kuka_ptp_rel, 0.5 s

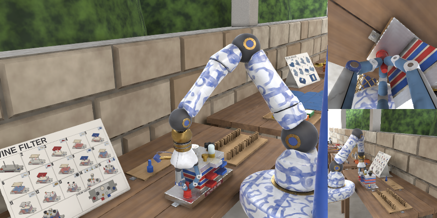R joints 3 29 51 120 -36 50 157, 357 222 68, 1 -9 -100, 8 -99 9, 7, tips 0 -8 144, 10 6 145, -11 8 145. Torso joints 481. Base. Camera -229 998 630, 63 -73 -28, -77 -64 -5

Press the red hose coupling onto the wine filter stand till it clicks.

PTP_REL {A1 0.75, A2 -1.16, A3 0.79, A4 -0.27, A5 1.38, A6 0.87, A7 -1.17}
GRIP(9.1)
SET_thumb({thumb_x 0.0, thumb_y -12.5, thumb_z 6.2})
SET_index({index_x 17.3, index_y 9.2, index_z 10.0})
SET_middle({middle_x -17.2, middle_y 10.7, middle_z 10.2})
SET_torso({t1 1.0})
